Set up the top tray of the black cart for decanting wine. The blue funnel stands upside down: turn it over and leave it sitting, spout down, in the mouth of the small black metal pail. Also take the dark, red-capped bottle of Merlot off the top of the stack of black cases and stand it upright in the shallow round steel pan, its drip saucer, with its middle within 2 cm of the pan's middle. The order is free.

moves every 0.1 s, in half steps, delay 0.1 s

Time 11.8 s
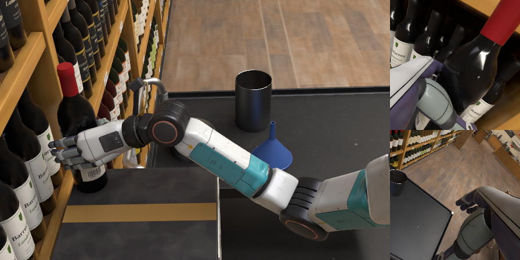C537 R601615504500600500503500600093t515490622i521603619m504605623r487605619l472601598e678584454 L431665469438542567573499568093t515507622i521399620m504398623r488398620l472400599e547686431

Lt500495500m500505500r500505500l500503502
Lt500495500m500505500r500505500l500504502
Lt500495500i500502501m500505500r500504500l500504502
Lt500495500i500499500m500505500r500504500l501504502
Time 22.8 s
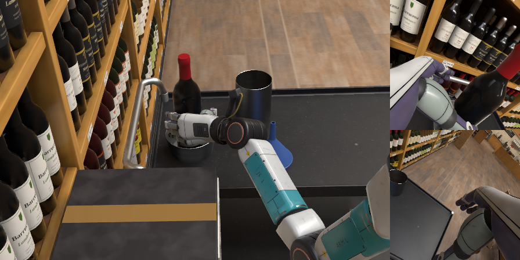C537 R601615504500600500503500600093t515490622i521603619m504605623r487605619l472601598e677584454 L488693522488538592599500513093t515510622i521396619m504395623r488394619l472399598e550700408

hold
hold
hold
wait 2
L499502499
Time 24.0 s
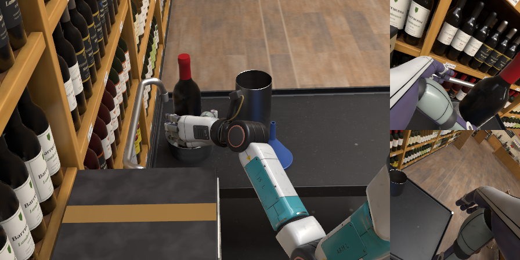C537 R601615504500600500503500600093t515490622i521603619m504605623r487605619l472601598e678584454 L488693520488538592599500513093t515510622i521396619m504395623r488394619l472399598e550700407

Lm502500500r501560485l505546502
Li502500500r503563463l509562481
Lr504541461l509551468
Lr503517471l506525472
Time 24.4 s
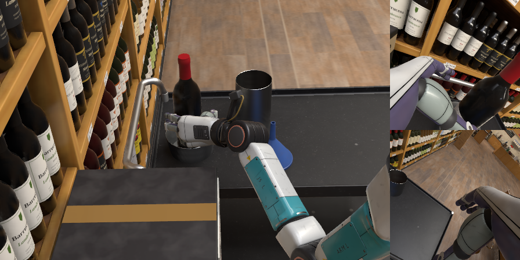C537 R601615504500600500503500600093t515490622i521603619m504605623r487605619l472601598e678584454 L488693520488538592599500513093t515510622i523396619m506395623r490460599l477453596e550700407

Ll502505487
Lr500501495l502501497
Lr500501497l502501498
Ri501500500r500493502l500498501 Ll501501498
Ri502500500m501500500r500464501l501481507 Ll501501498
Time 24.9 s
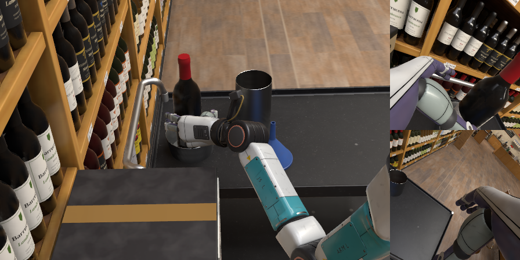C537 R601615504500600500503500600093t515490622i521603619m504605623r487605619l472601598e678584454 L488693520488538592599500513093t515510622i524396619m506395623r491468579l481467573e550700407

Rm502500500r501441485l504457503 Ll501500498
Ri502500500m502500500r503438464l509439482
Rr505460461l509450468
Rr503483471
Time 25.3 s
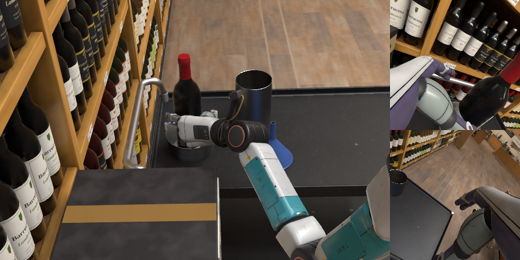C537 R601615504500600500503500600093t515490622i524603619m506605623r490536592l479541589e678584454 L488693520488538592599500513093t515510622i524396619m506395623r491469578l481468571e550700407

Rl503492483
hold
Rr500499498 L506498500497502500500t500496500i500503501m500504500
Rr500500498l501500498 L517496501493504501500t500492500i500507502m500507500
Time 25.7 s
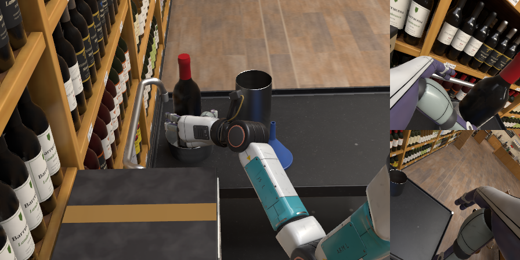C537 R601615504500600500503500600093t515490622i524603619m506605623r491532580l481533572e678584454 L488693520488539592599500513093t515510622i524396619m506395623r491469578l481468571e550700407

L534492501484506504500t500490500i500509503m500510500
Rl501500499 L552490501477510505500t500489500i500509503m500511500
L564488501473514506500t500489500i500508502m501511500
L569488501469516507500t500489500i500508501m501511500e487494507
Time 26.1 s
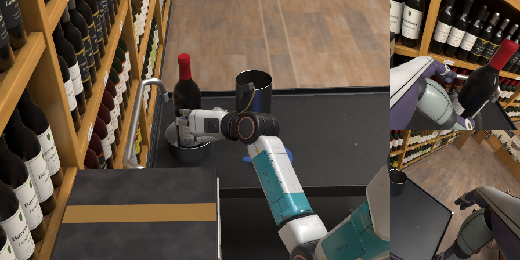C537 R601615504500600500503500600093t515490622i524603619m506605623r491532578l481533571e678584454 L497692520493550586600504506077t515499622i524406622m506407623r491469578l481468571e549700407

L568488503467516506500t500490500i500509501m500511500
L564490504467516506500t500493500i500511500m500511500
L561492507467518506500t499494500i500506500m500505500
L558492507467516506500t499495500i500504500m500504500
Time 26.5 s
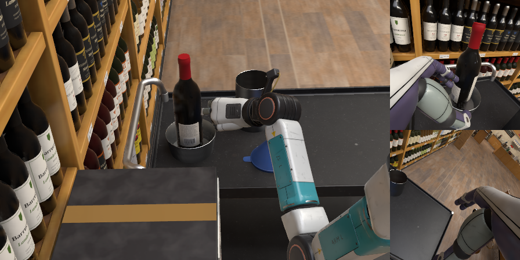C537 R601615504500600500503500600093t515490622i524603619m506605623r491532578l481533571e678584454 L512690520499570572599509493054t515487622i524418623m506420623r491469578l481468571e548698410

L555494509467516506500t500499500m500501500
L552498512467516506500t501493499i499509500m500508499r500501498l501500498
L548500510467516506500t500503500i500502500m500501500r500500499l501500500e496478539
L546500512467516506500t500501500i500501500
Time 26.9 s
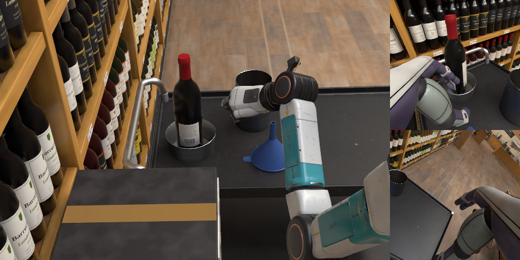C537 R601615504500600500503500600093t515490622i524603619m506605623r491532578l481533571e678584454 L524690522503585552597510478043t515482622i523423623m506425623r491469578l481468570e548695418

L542502513467516506500t500501500
L539504516467516506500
L535506517467516506500t500498500
L532506517467516506500
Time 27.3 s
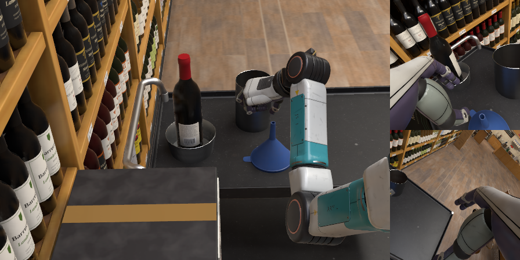C537 R601615504500600500503500600093t515490622i524603619m506605623r491532578l481533571e678584454 L534692524503597526593507463045t515483622i524422623m506423623r491469578l481468571e549688430

L531508515470516506500
L529510517470514506500
L523508514476512503500
L515502511484508504500
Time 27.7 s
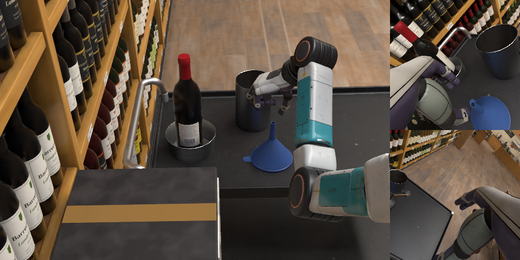C537 R601615504500600500503500600093t515490622i524603619m506605623r491532578l481533571e678584454 L540694527501600504588501453045t515482622i524422623m506423623r491469578l481468571e552681438

L507500505491504502500
hold
hold
L501508499t500498500i500502500m500503500
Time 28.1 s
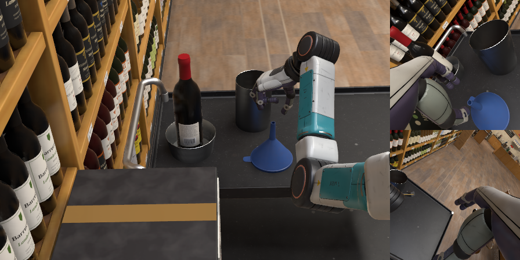C537 R601615504500600500503500600093t515490622i524603619m506605623r491532578l481533571e678584454 L541694528500600500587500451045t515482622i524422623m506423623r491469578l481468571e552680440

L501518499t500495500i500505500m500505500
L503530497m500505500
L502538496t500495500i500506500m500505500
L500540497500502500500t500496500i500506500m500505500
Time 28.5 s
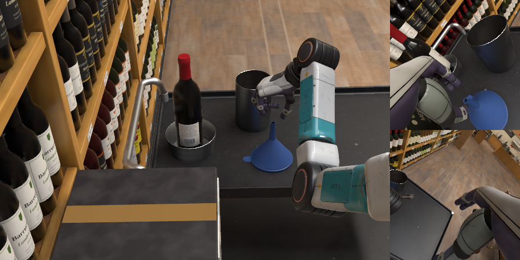C537 R601615504500600500503500600093t515490622i524603619m506605623r491532578l481533571e678584454 L541701527500600500587500451035t515478622i523427623m506428623r491469578l481468571e553682438

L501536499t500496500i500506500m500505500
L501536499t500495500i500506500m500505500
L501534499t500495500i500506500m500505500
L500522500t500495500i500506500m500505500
